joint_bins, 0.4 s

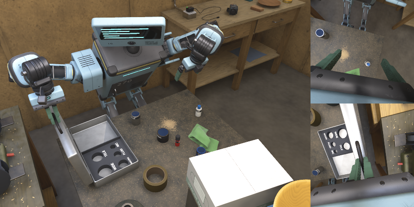R joints 15 116 49 87 112 -106 16, 471 -486 275, 17 0 -99, 1 -100 0, 10. L joints 163 23 -103 76 -36 115 -121, 464 133 263, -42 -1 -91, -1 100 -1, 110. Torso joints 256. Base. Camera 1248 -505 930, -66 39 -65, 51 86 0

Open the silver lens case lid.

128 128 128 128 128 128 128 57 128 128 128 128 128 128 128 255 128 128 128 128
